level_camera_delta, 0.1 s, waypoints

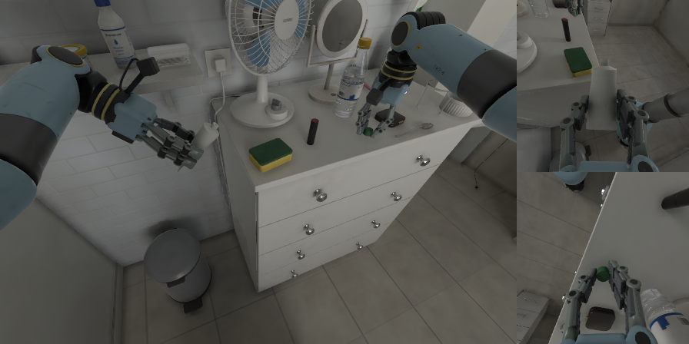R 296 347 486, -3 100 1, -75 -3 67, 20. L -123 282 331, 79 61 -3, 7 -15 -99, 45. Head -21 46. Camera 1334, 0 72 69, 100 0 0

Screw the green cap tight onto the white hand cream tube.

R456456482506487520480 L500500500500500500491 E499498
